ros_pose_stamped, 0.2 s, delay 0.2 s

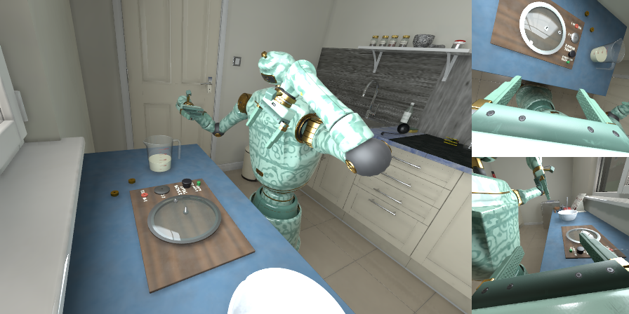R 401 -244 231, -6 99 -10, 99 7 15, 110. L 368 202 305, 32 -27 -91, 3 -96 30, 110. Base. Camera 799 745 526, -49 -76 -42, -86 50 12
right_pose: {position: {x: 0.4015, y: -0.2441, z: 0.2314}, orientation: {x: -0.467, y: -0.574, z: -0.496, w: 0.455}}
right_gripper: {position: 0.1100}
left_pose: {position: {x: 0.3676, y: 0.2025, z: 0.3045}, orientation: {x: 0.976, y: 0.038, z: 0.159, w: 0.145}}
left_gripper: {position: 0.1100}
base: {forward: 0.0000, left: 0.0000, turn_left: 0.000}

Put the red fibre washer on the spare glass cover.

right_pose: {position: {x: 0.4011, y: -0.2436, z: 0.2320}, orientation: {x: -0.467, y: -0.575, z: -0.496, w: 0.454}}
left_pose: {position: {x: 0.3678, y: 0.2031, z: 0.3044}, orientation: {x: 0.976, y: 0.038, z: 0.159, w: 0.145}}
base: {forward: 0.0099, left: 0.0379, turn_left: -0.214}
